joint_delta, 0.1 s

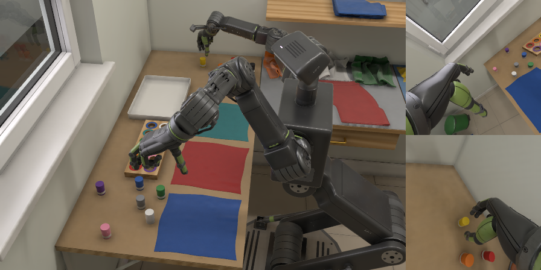R joints 100 71 -94 59 -116 69 -134, 512 -674 97, 0 0 -100, 58 -82 0, 46, tips 15 17 124, 23 77 126, 6 77 125, -10 41 66, -21 39 60. L joints 146 -5 86 83 -109 -98 -79, 349 473 393, 0 0 -100, -100 0 0, 96, tips 15 12 123, 23 -106 124, 6 -106 125, -10 -40 66, -22 -39 60. Torso joints 224. Base. Camera 52 1250 1141, 19 -76 -62, -97 -23 -1

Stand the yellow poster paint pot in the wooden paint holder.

R495492502473507489485501t500500500i500500500r500500500l500500500 Lt500500500i500500500m500500500r500500500l500500500 B500500500
